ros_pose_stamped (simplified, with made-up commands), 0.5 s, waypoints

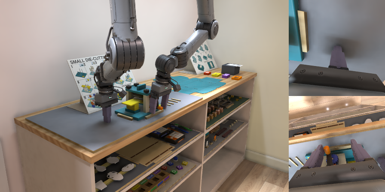R 120 -80 904, 16 0 -99, 0 100 0, 76. L 269 97 864, 0 0 -100, 0 100 0, 0. Base. Camera -541 831 1307, 60 -74 -30, -77 -63 0
right_pose: {position: {x: 0.1198, y: -0.0802, z: 0.9038}, orientation: {x: 0.001, y: 0.997, z: 0.002, w: 0.080}}
right_gripper: {position: 0.0760}
left_pose: {position: {x: 0.2694, y: 0.0967, z: 0.8640}, orientation: {x: 0.000, y: 1.000, z: -0.002, w: 0.001}}
left_gripper: {position: 0.0000}
base: {forward: 0.0000, left: 0.0000, turn_left: 0.000}

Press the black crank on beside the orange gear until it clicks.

right_pose: {position: {x: 0.1186, y: -0.0772, z: 0.9016}, orientation: {x: 0.001, y: 0.997, z: 0.002, w: 0.080}}
left_pose: {position: {x: 0.2673, y: 0.1203, z: 0.9107}, orientation: {x: 0.001, y: 1.000, z: -0.002, w: 0.000}}
left_gripper: {position: 0.0400}
base: {forward: -0.0001, left: -0.0001, turn_left: 0.000}
